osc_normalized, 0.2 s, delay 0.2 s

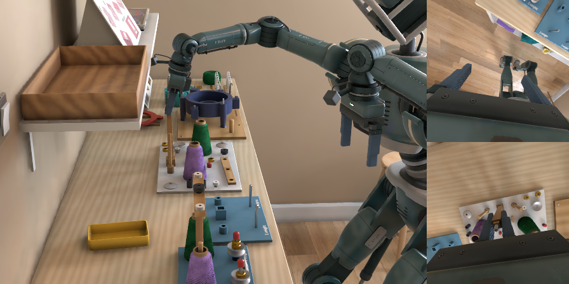R 579 -413 196, 26 -6 -96, -21 -98 0, 15. L 307 286 301, 0 0 -100, 0 -100 0, 110. Base. Camera 962 1451 830, -25 -90 -36, -96 27 0

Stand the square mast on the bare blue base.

[-0.081, 0.129, 0.240, 0.000, 0.000, 0.000, 0.84, 0.000, 0.000, 0.000, 0.000, 0.000, 0.000, -1.00, 0.000, 0.000, 0.000]
